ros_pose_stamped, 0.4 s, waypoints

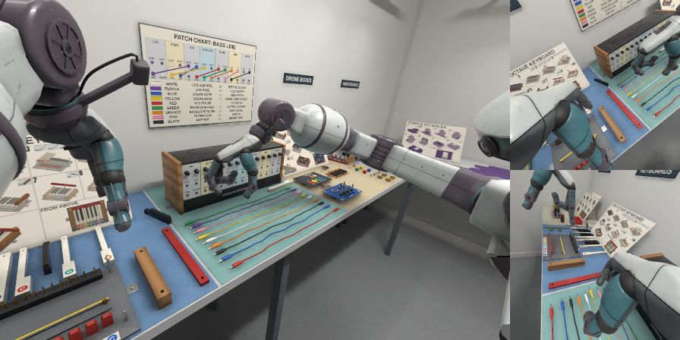R 688 111 155, -23 15 -96, 64 77 -4, 38, tips 23 16 148, 23 95 141, 8 54 93. L 623 386 235, -23 -13 -96, -96 16 21, 83, tips 21 14 152, 22 -126 154, 8 -54 93. Base. Camera 226 441 450, 70 -62 -36, -64 -76 7
right_pose: {position: {x: 0.6881, y: 0.1106, z: 0.1550}, orientation: {x: -0.337, y: -0.931, z: -0.030, w: 0.136}}
right_gripper: {position: 0.0381}
right_thumb: {thumb_x: 0.0226, thumb_y: 0.0160, thumb_z: 0.1480}
right_index: {index_x: 0.0234, index_y: 0.0948, index_z: 0.1412}
right_middle: {middle_x: 0.0084, middle_y: 0.0542, middle_z: 0.0929}
left_pose: {position: {x: 0.6235, y: 0.3864, z: 0.2353}, orientation: {x: 0.646, y: -0.752, z: -0.025, w: 0.132}}
left_gripper: {position: 0.0834}
left_thumb: {thumb_x: 0.0214, thumb_y: 0.0138, thumb_z: 0.1518}
left_index: {index_x: 0.0218, index_y: -0.1256, index_z: 0.1540}
left_middle: {middle_x: 0.0082, middle_y: -0.0544, middle_z: 0.0934}
base: {forward: 0.0000, left: 0.0000, turn_left: 0.000}

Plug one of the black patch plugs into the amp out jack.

right_pose: {position: {x: 0.6843, y: 0.1425, z: 0.0572}, orientation: {x: -0.258, y: -0.951, z: -0.023, w: 0.168}}
right_gripper: {position: 0.0252}
right_thumb: {thumb_x: 0.0242, thumb_y: 0.0278, thumb_z: 0.1351}
right_index: {index_x: 0.0247, index_y: 0.0878, index_z: 0.1354}
right_middle: {middle_x: 0.0084, middle_y: 0.0542, middle_z: 0.0913}
left_pose: {position: {x: 0.6230, y: 0.3866, z: 0.2352}, orientation: {x: 0.646, y: -0.752, z: -0.025, w: 0.133}}
left_gripper: {position: 0.0837}
left_thumb: {thumb_x: 0.0214, thumb_y: 0.0135, thumb_z: 0.1519}
left_index: {index_x: 0.0216, index_y: -0.1296, index_z: 0.1525}
left_middle: {middle_x: 0.0082, middle_y: -0.0540, middle_z: 0.0933}
base: {forward: -0.0001, left: 0.0000, turn_left: 0.000}
